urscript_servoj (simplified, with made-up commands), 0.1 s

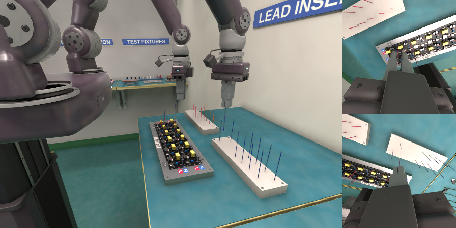R joints -15 36 18 81 0 45 -18, 506 -75 175, 1 0 -100, 54 -84 1, 0. L joints -14 20 26 104 0 30 -18, 408 103 162, 0 0 -100, -53 -85 0, 12. Torso joints 883. Base. Camera 228 -516 326, 20 92 -35, 97 -22 -2
right: servoj([-0.2532, 0.6266, 0.3084, 1.4163, -0.0054, 0.7815, -0.3099])
right: rq_move(254)
left: servoj([-0.2402, 0.3483, 0.4618, 1.8101, 0.0047, 0.5208, -0.3227])
left: rq_move(222)
set_torso([0.883])
set_base([0.000, 0.000, 0.0000])

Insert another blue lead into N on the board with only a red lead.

right: servoj([-0.3624, 0.5601, 0.3371, 1.4921, -0.0005, 0.7486, -0.2044])
right: rq_move(255)
left: servoj([-0.1340, 0.4477, 0.4489, 1.7118, -0.0042, 0.5319, -0.4199])
